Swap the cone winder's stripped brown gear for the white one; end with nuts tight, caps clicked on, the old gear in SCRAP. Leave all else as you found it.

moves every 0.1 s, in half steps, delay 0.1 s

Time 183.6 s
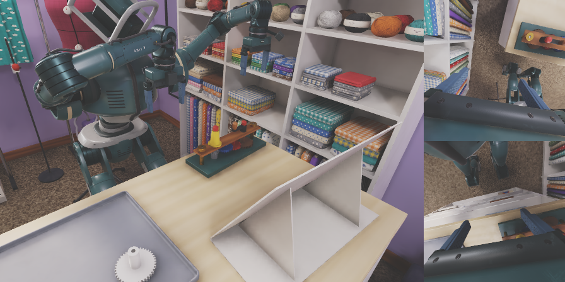C530 R464587455501600500575500566110e417545398 L542571510499600500426500433110e509536574

hold
E490501
E465503
E431505
E399508
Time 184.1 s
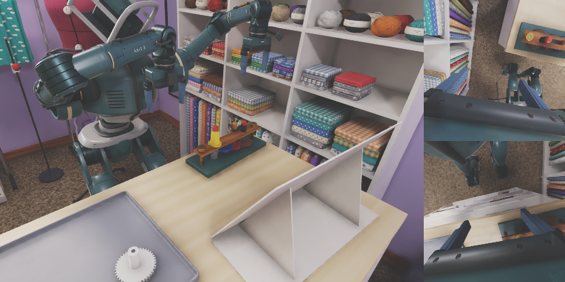C530 R464587455501600500575500566110e417545398 L542571510499600500426500433110e509536574

E379509
E376510
E392509
E425506
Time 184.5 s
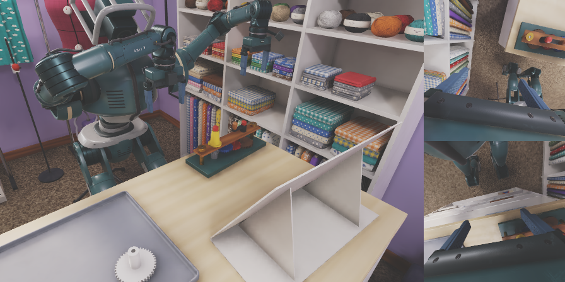C530 R464587455501600500575500566110e417545398 L542571510499600500426500433110e509536574

hold
hold
hold
hold
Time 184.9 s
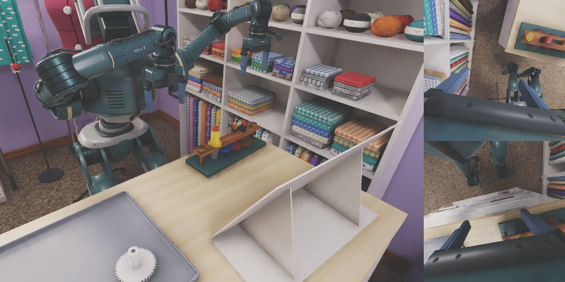C530 R464587455501600500575500566110e417545398 L542571510499600500426500433110e509536574

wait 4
L499500502
L500500504497500501500
L501498507495500502500
L501498510492502502500e497512514
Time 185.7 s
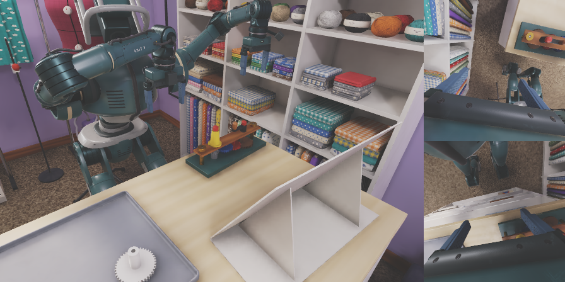C530 R464587455501600500575500566110e417545398 L541571510499600500426499433110e509537574

L501498510492502502500e495514518
L500498512489502503500e497520521
L501500514487504502500e498526524
L501500514485504503500e501532523
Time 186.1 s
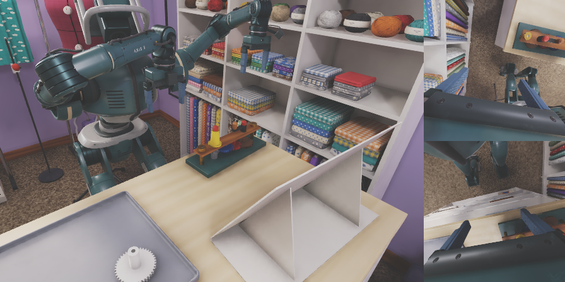C530 R464587455501600500575500566110e417545398 L542571512497600493425494434110e508540578

L499500513484506505500e500536525
L499500511482508504500e501538523
L498502508482510504500e502540522
L495504504479512504500e505546519
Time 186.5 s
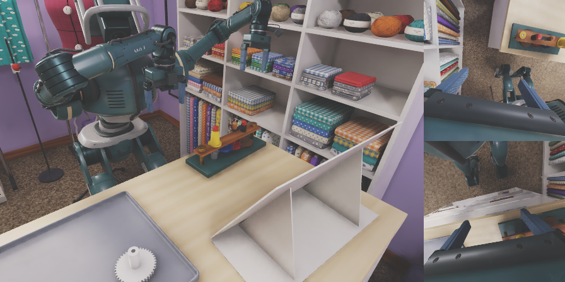C530 R464587455501600500575500566110e417545398 L542571515494598481422484439110e508547583

L495502502479514504500
L493502496477516503500
L493502489476518502500
L491500483476522502500
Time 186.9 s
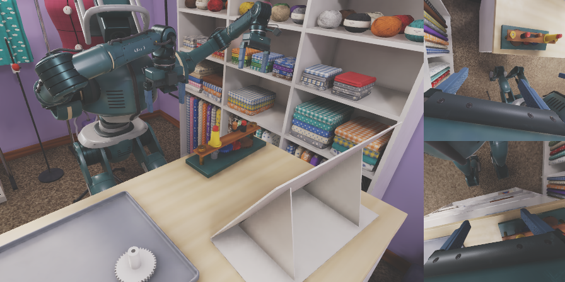C530 R464587455501600500575499566110e417545398 L540571515489594467417473450110e510558587

L490496478477524501500e524550490
L486492472476526498500e527548485
L483488465477530496500e531546478
L480484463478532494500e535538471
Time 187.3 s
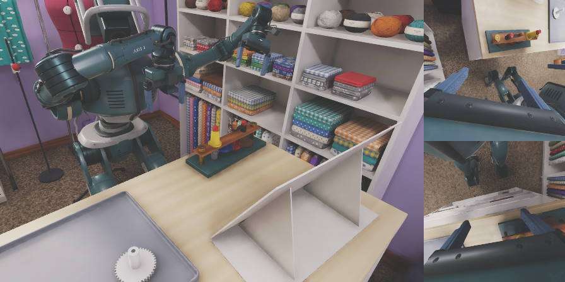C530 R464587455501600500575500566110e417545398 L538571510482587453411466471110e514569585

L475480458479534493500e535534462
L473474455480536491500e535526458
Re500496500 L468468452482536487500e536514453
Re499498502 L468476447485538487500e535504451
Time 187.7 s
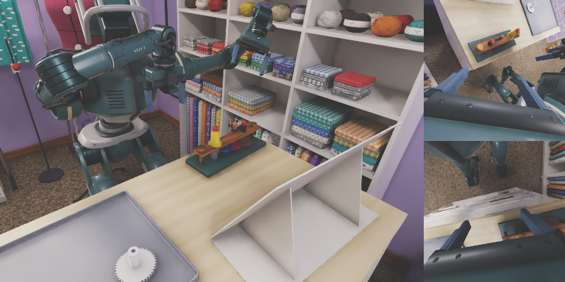C530 R464587455501600500575500566110e417545398 L533566501474580446405469499110e522576578

L469492434490544485500e536498440
Re499496502 L472508424498546487500e538488432
L470516423502544488500e531480433
L467512428504544484500e527472432
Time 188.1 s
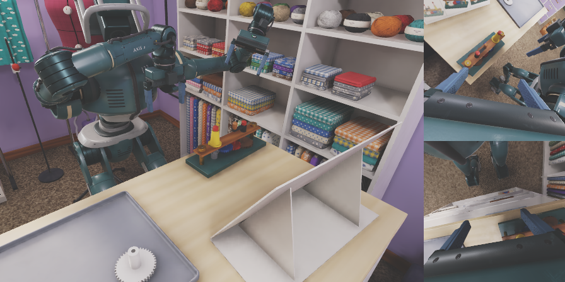C530 R464587455501600500575500566110e417544398 L527564488466579450407479530110e530575566

L465510432505542482500e520462436
L466510439507538479500e514456439
L467510445508536477500e508452440
L468510452508534477500e503448446
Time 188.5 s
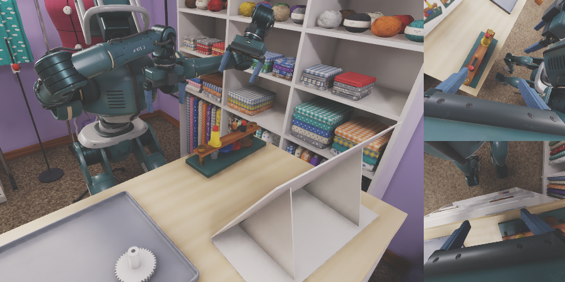C530 R464587455501600500575500566110e416544398 L520567474463586465418488557110e534567551

L471510458510530478500e496444454
L477508464511526476500e491442458
L483506470511524476500e487444463
L486506476511522476500e484446468
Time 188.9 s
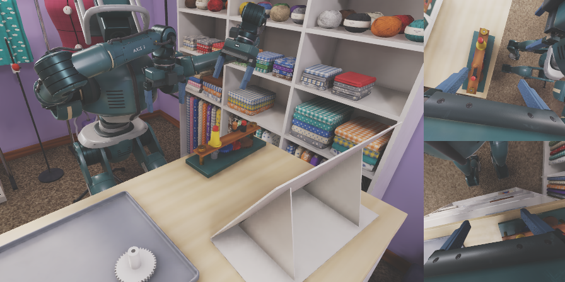C530 R464587455501600500575500566110e417544398 L514569465472594480432495573110e534556541

L491506483510518478500e481448473
L494502485510514478500e481452477
L499502490511512481500e481456480
L499502493509510484500e481462485
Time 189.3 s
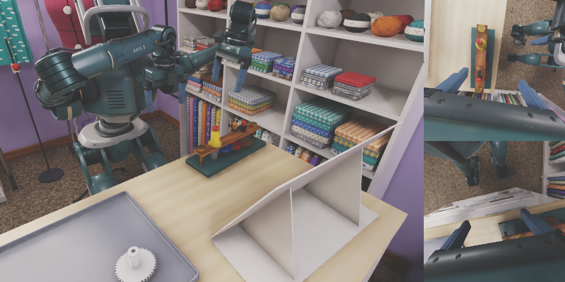C530 R464587455501600500575500566110e416544398 L511569460486599491442499582110e530545535

L503500495508508486500e481466489
L502498497507506488500
L504498498506506490500e486478492
L503500499504504493500
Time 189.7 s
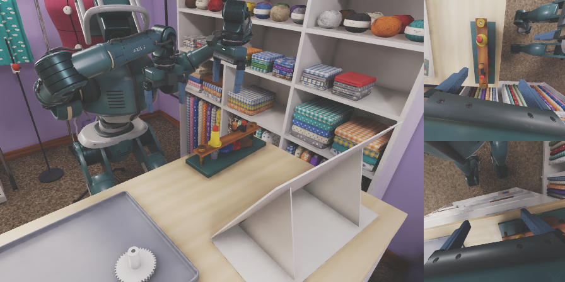C530 R464587455501600500575500566110e416544398 L512569459496600498447500585110e527538532

L503500499503502495500
hold
L500500500
hold
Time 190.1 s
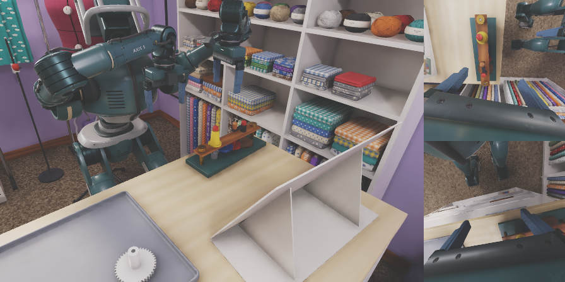C530 R464587455501600500575500566110e416544398 L512569459500600500449500586110e525536531

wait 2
B503502505
B511509519
B520517537
B527524550
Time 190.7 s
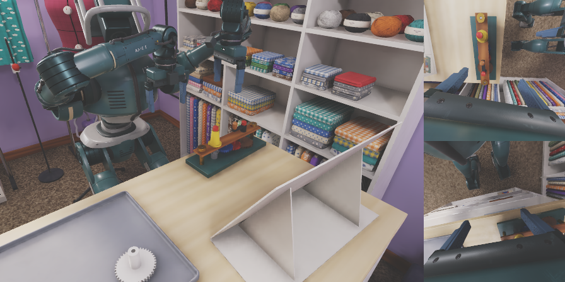C530 R467586455501600500574499568110e421544398 L514569461500600500448500585110e527536533

B529525553
B524521544
B514512526
hold
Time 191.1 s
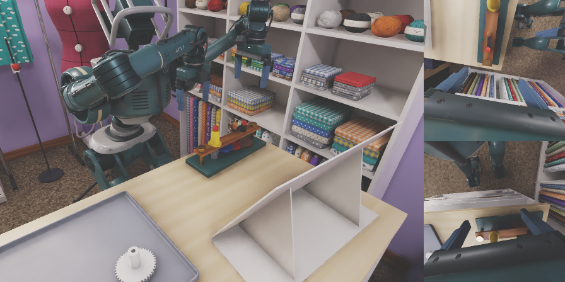C530 R488587463500600500563500577110e450544399 L535570475500600500436500577110e536536548

hold
hold
hold
hold
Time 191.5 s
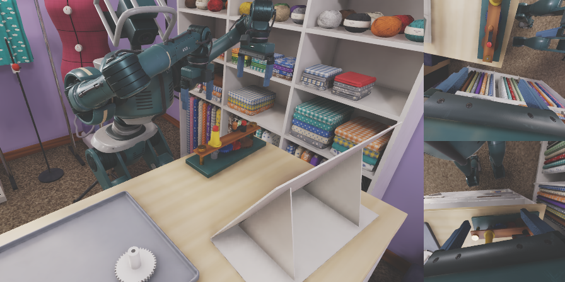C530 R490587464501600500562500578110e452544400 L536569476500600500435500576110e536536549

hold
hold
R507500488500480500460 L496512492500500500460
R516498472500456500460 L494528482500500500460
R527496452500428500460 L490554465500500500460
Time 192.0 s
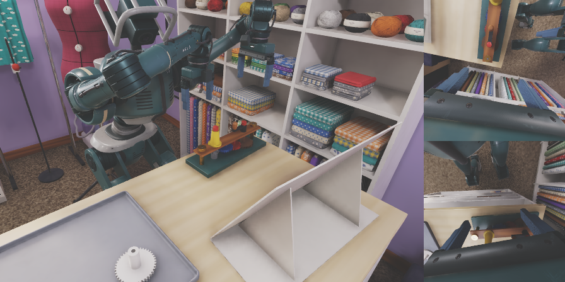C530 R490587463501600500558500581106e452545399 L536570476500600500435500576104e537536549

R536496441500408500460 L484572453500500500460
R539496434500396500460 L481582448500500500460e512512458
R541498432500392500460 L482580449500500500460e510512456
R539500434500394500466e494524485 L487562463500500500468e508512468
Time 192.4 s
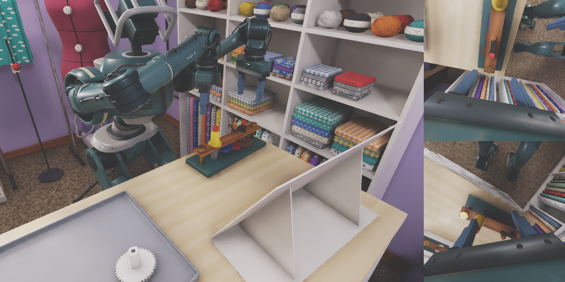C530 R497586451500600501501499600070e453553395 L533584467500600500435500576068e539539542

R538502435500398500500e486500489 L492542478e507510479
R529506449498416499500e482484490 L496520489
R521508465498438499500e483476496
R510508482498466499500e488482498 L500500500
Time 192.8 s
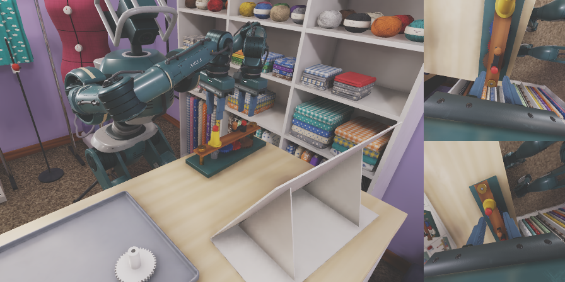C530 R504586439500600501436499577036e451555392 L531594461500600501435500576036e540541537

R504502493
R500500500
R500500500500500500500
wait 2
R499510502 L500510500
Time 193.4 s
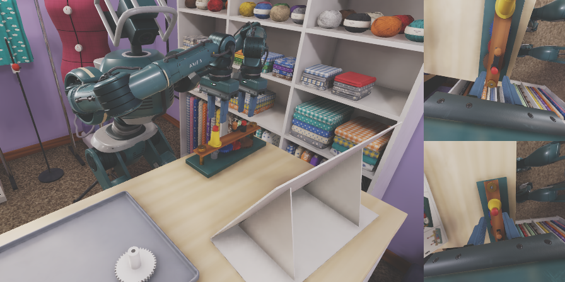C530 R506587436500600500425500566036e449553392 L531594461500600500435500576036e540541537

R497522500498502499500e494500495 L498522499500502500500
R497534500e487490494 L498536499
R498538499 L498542499
R500530500 L498534499
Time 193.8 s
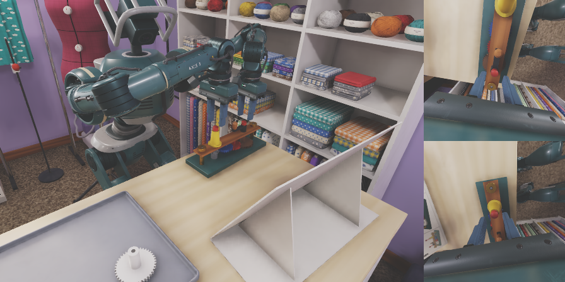C530 R505591436501600499426501567036e448552391 L531598461500600500436500577036e541542537

R500518500 L501520498
L500508500
hold
hold
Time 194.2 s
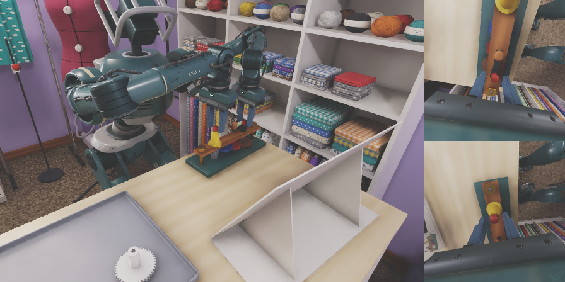C530 R505596436501600499426501567036e448554390 L531603461500600500436500577036e542544536

R500500500500500500464 L500500500500500500464
hold
hold
hold
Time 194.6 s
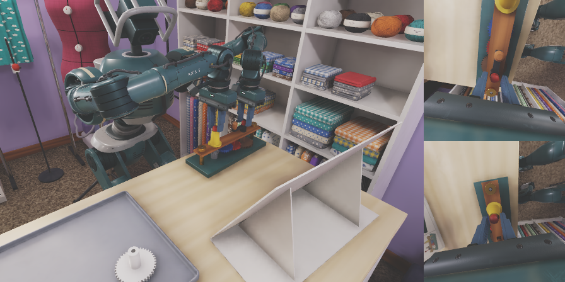C530 R505596436501600499426501567022e448554390 L531603461500600500436500577025e542544536

hold
hold
L500498500
L500488500
L500476500
